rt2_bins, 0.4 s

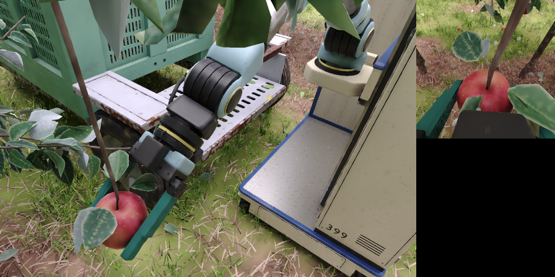R 1020 -160 736, 81 -4 -58, -4 -100 1, 76. Camera 1118 63 1082, -62 -46 -63, -62 78 6

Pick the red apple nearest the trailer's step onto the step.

0 106 127 128 128 128 128 31
